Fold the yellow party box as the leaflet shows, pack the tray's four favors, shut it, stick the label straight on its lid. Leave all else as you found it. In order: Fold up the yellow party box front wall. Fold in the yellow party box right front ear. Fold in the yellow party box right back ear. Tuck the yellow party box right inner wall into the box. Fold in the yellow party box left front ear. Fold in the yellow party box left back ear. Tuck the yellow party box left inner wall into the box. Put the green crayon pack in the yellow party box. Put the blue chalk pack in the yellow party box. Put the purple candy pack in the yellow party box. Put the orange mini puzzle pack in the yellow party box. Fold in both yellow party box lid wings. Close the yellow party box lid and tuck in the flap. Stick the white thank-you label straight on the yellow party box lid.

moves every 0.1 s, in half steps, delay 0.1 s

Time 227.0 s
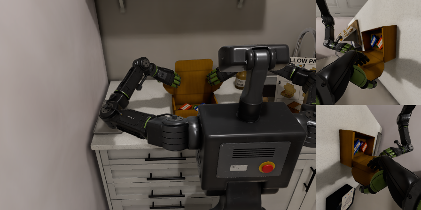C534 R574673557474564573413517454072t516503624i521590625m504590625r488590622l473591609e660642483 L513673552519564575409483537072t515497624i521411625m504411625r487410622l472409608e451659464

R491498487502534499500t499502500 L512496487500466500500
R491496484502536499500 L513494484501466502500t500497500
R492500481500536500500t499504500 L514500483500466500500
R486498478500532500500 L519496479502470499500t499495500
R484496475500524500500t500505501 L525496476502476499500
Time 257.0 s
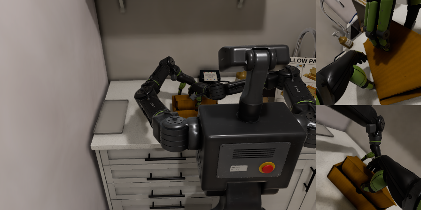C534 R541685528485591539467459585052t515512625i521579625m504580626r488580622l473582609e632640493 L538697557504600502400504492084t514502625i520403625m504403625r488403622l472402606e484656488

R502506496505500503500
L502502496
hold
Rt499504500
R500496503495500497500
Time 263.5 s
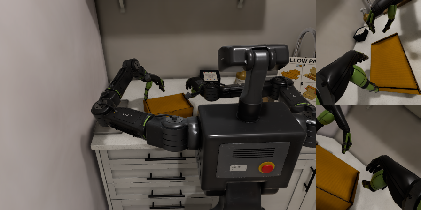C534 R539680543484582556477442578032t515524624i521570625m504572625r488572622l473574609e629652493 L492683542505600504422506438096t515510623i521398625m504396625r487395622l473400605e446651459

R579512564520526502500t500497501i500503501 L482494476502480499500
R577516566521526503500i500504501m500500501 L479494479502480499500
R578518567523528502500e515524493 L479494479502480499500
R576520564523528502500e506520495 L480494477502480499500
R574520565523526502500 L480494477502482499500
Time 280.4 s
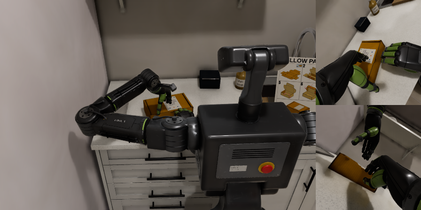C534 R521696506476553581485415551016t515532625i521563626m504562625r487562622l473564609e611703467 L501680508499600499452499412096t515510623i521398625m505398626r487395622l473398604e435646436

R590448513502492499500 L403454464519492489500
R583452511501494502500e584474518 L413456466518494490500
R552470505 L446470480513496494500
R520488502500500500500
L500500500
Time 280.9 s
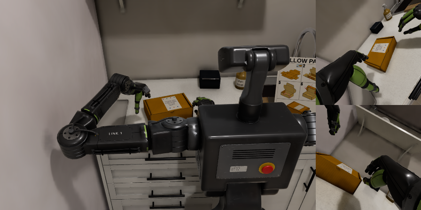C534 R541684508471552580482415549015t515532625i521562625m504562625r487562622l473564609e634698471 L479669500508598516458518411096t515510623i521398625m504396626r487395622l473398604e432639404

R500500500500500500500
hold
hold
hold
R503498497
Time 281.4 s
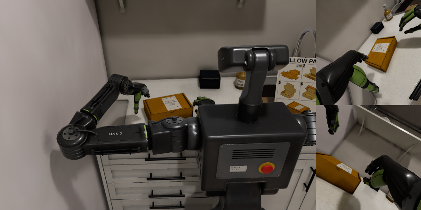C534 R541684508471553580482415550015t515532625i521562625m504562625r487562622l473564609e634698471 L479669501508598516458518411096t515510623i521398625m504396626r487395622l473398604e432639404

R503498497
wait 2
R515488511495496497500t500488500i500512500m500512500r500510500l500510500 L503498497
R528474523488492495500t500483500i500517500m500515500r500517500l500513500
R535466528484490493500m500515500l500513500 L504498499
R535468528485490492500i500508500r500509500l500510500
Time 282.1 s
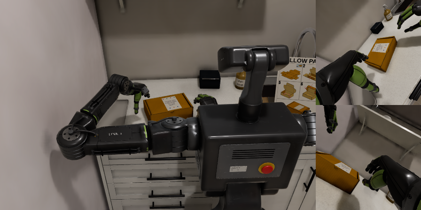C534 R544682510470557577479418553033t515523625i521571625m504571626r487570622l472572610e637695472 L479669500508598516458518411096t515510623i521398625m504396626r487395622l473398604e432639404

R535468528485490492500
R532468528485490495500e542448522
R532468528485492495500r500501500
R535468528485492492500
R533470527485490492500
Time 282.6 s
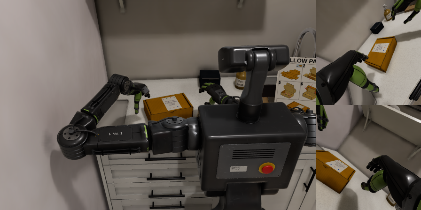C534 R552674518468569565469428562049t515515625i521579625m504579626r487579622l472582610e649683477 L479669501508598516458518411096t515510623i521398625m504396626r487395622l473398604e432639404

R532470525486490493500
R520480514492494497500
R508492503
hold
hold
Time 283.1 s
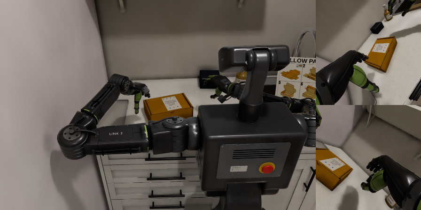C534 R558669523468576556461435566049t515514625i521579625m504579626r487580622l472582610e656673479 L479669501508598516458518411096t515510623i521398625m504396626r487395622l473398604e432639404

hold
hold
hold
hold
hold
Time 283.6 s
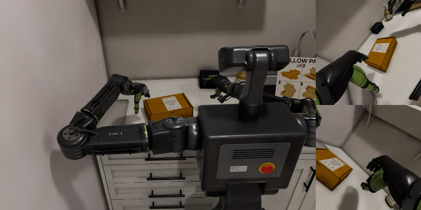C534 R558669523468576556462435566049t515514625i521579625m504579626r487580622l472582610e656673479 L479669501508598516458518411096t515510623i521398625m504396626r487395622l473398604e432639404

hold
hold
hold
hold
hold
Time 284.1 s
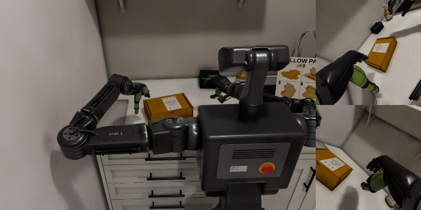C534 R558669523468576556462435566049t515514625i521579625m504579626r487580622l472582610e656673479 L479669501508598516458518411096t515510623i521398625m504396626r487395622l473398604e432639404

done
